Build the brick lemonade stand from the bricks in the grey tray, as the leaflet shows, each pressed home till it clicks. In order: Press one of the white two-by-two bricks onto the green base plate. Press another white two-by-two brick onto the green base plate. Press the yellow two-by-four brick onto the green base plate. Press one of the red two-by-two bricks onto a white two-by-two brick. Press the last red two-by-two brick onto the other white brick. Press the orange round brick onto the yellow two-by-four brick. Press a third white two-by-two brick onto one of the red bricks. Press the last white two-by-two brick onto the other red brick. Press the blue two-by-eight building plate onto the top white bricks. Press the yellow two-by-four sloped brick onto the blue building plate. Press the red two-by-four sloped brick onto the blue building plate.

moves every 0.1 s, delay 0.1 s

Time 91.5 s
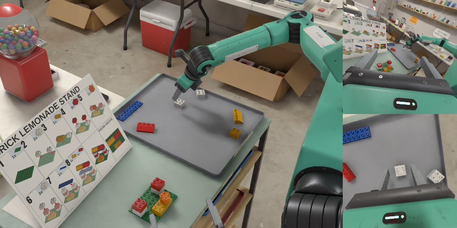C540 R511743565466591524557500582055e618675579 L509674381479506598595479522110e573741300

hold
R501501500
R501507499
R501514499500499500500
R500517499
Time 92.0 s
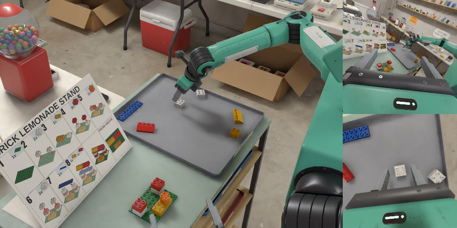C540 R511746565466591524557500582055e617677579 L509674381479506598595479522110e573741300

R500516499
R501513499
R501509500
R501505499
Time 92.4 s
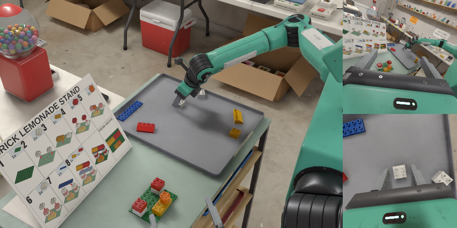C540 R511752565466591524557500582055e617679579 L509674382479506598595479522110e573741300

hold
hold
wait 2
R501499500500500500460
R501499500500500500460
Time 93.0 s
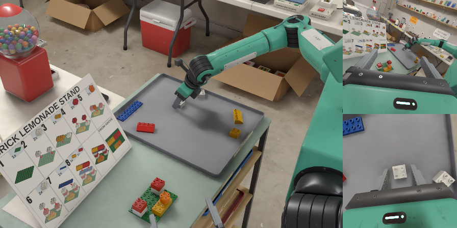C540 R511753565466591524557500582055e617679579 L509674381479506598595479522110e573741300

R501499500500500500460
R501499500500500500490
R500497500500500500490
R500489498500500501490
